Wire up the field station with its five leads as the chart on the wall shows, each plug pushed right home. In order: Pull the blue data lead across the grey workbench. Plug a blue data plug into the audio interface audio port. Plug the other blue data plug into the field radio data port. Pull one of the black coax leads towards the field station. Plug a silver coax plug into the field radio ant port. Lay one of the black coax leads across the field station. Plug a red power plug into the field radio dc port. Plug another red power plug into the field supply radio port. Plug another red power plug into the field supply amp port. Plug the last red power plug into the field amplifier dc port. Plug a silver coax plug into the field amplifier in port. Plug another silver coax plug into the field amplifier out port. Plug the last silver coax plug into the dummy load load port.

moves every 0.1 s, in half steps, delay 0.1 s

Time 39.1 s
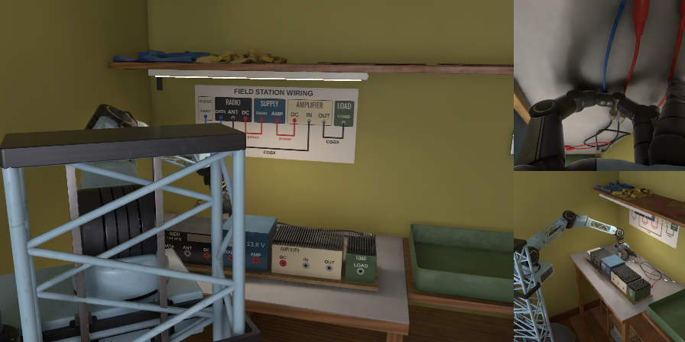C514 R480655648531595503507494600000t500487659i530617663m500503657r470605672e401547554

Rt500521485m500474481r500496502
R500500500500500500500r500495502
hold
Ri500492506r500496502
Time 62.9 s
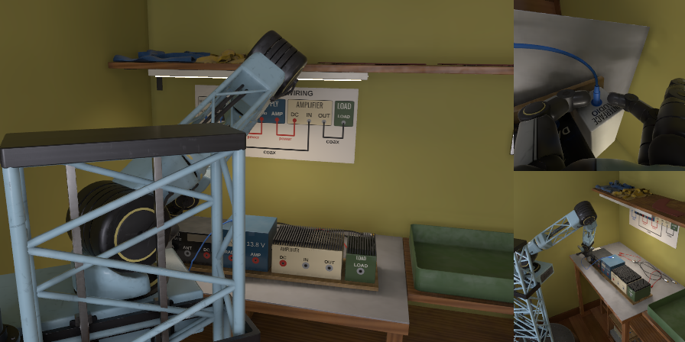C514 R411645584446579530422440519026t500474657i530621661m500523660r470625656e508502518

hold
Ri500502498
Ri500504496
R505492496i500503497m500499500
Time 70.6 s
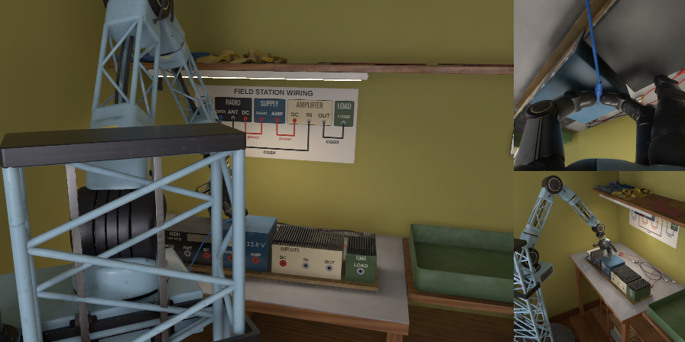C514 R483622591525595519447497585004t500484658i530599675m500511660r470599675e434467511

hold
hold
hold
hold
hold
hold
Rt500510494i500498500m500485491r500499500
R500500500t500511494m500484491
Ri500498501m500483490r500499500
Ri500498501r500497501
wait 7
Rt500506497m500491496
Rt500501500m500499500
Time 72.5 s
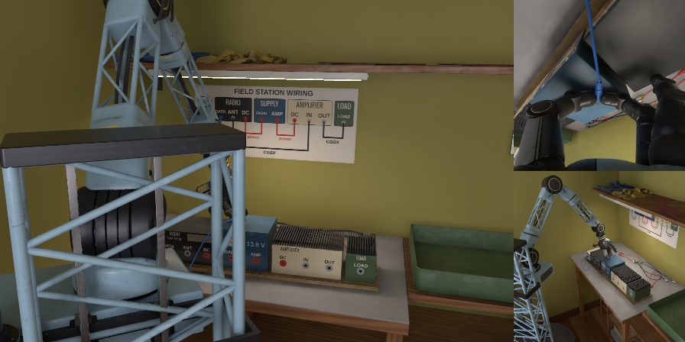C514 R483622591525595519447497585004t500484658i530595676m500511660r470595676e434467511

Rt500499500m500501500
Rt500499500
Rt500498500m500501500
Rm500501500
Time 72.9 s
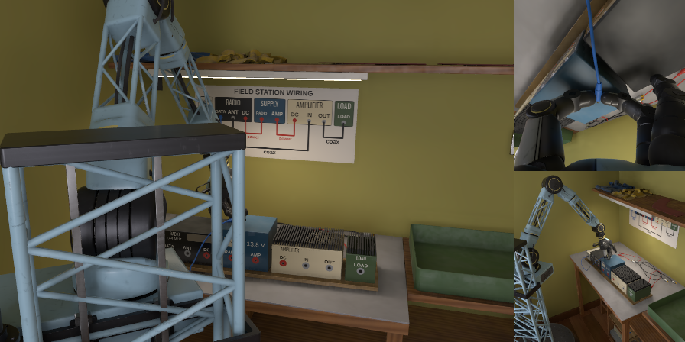C514 R483622591525595519447497585006t500483658i530595676m500512660r470595676e434467511

Rt500494500i500502499m500506500r500502499
Ri500515492m500507500r500515492
Rt500496500i500517491r500520489
Ri500516490r500520488
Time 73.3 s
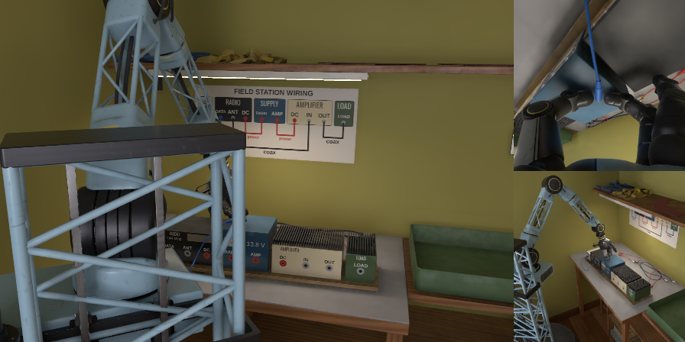C514 R483622591525595519447497585016t500478658i530603672m500518660r470603672e434467511

Rt500499500i500515489r500515489
Rt500500499i500513490r500510492
Rt500501500
Ri500505496r500505496
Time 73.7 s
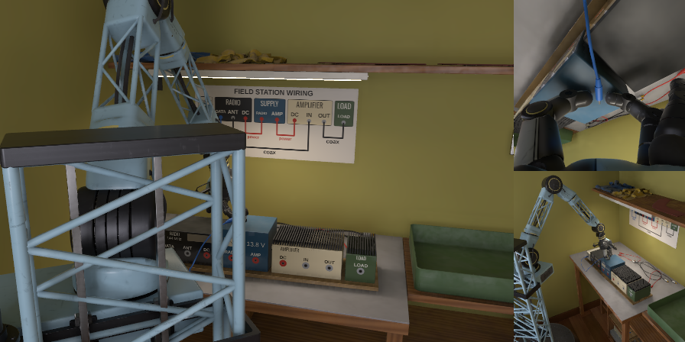C514 R483622591525595519447496585019t500477657i530622660m500519660r470621661e434467511

R497500498
R490500493
R485500490r500502498
R483500489
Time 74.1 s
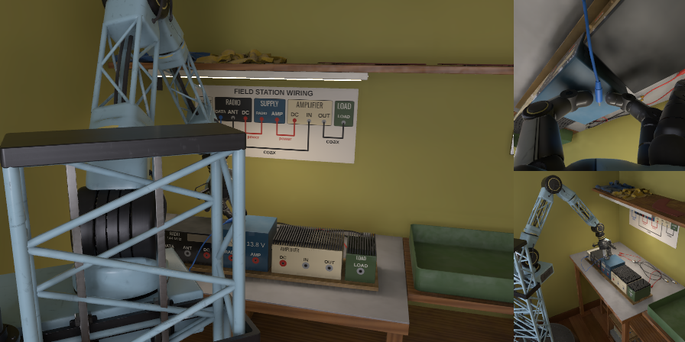C514 R481622590525595519447496585018t500478658i530625657m500519660r470623659e433467510

R488500492
Rr500503497
hold
hold
Rt500503500m500496500r500502498
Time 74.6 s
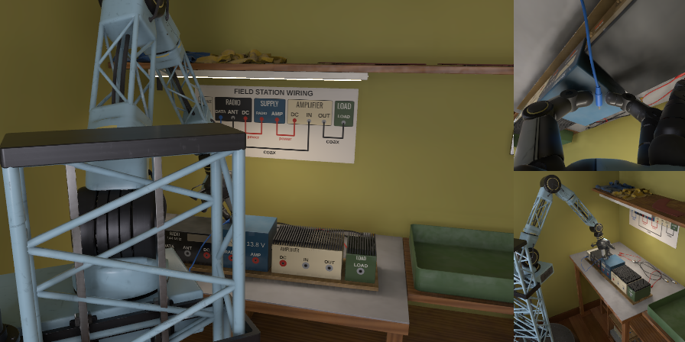C514 R480622589525595519447497585018t500478658i530625657m500519660r470622659e431467509

Rt500505500m500495500
Rm500495500
Rt500504500m500495500
Rt500504500m500495500
Rt500501500m500495500
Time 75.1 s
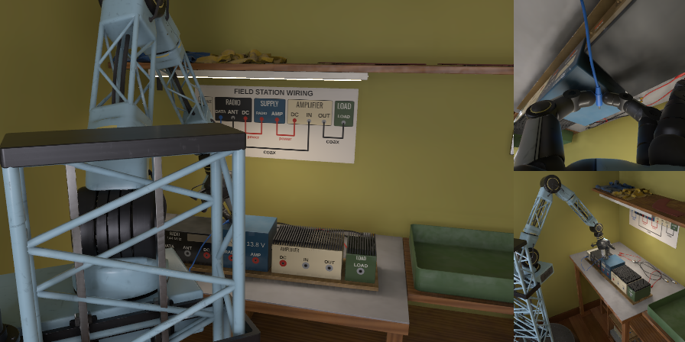C514 R480622589525595519447497585008t500483658i530625657m500514660r470621660e432467509

Rt500505496i500498501m500489493r500501499
Rt500512492i500495504m500479485r500498502
Rt500518487i500493506m500472477r500494505
Ri500492506m500473479r500492506
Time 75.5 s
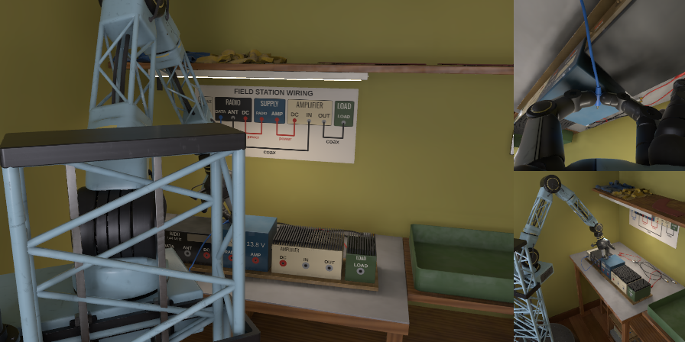C514 R480622589525595519447497585004t500484657i530621660m500511659r470620662e432467509

Rt500519488i500492506m500471479r500492506
Ri500492506r500493505
Ri500492505r500493505
Ri500492505
